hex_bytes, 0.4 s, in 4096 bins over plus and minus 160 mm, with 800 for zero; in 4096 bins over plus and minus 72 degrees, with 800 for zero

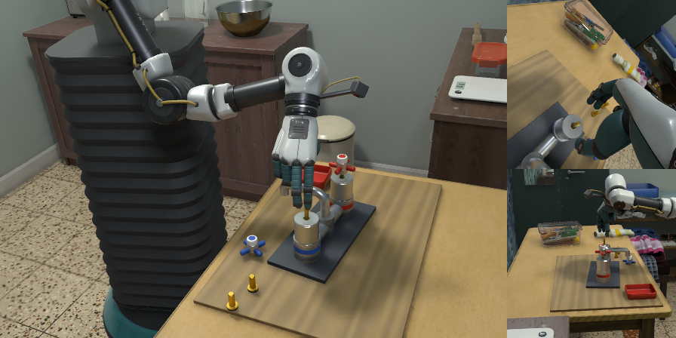R 62 514 798, 0 100 0, -23 0 -97, 58, tips 15 10 124, 24 84 125, 7 83 125, -10 40 66, -21 39 59. Base. Camera 682, -3 50 87, 100 7 0

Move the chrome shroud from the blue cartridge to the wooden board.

80680AA3980080080063E800800800800800800800800800800800800800800800800800800
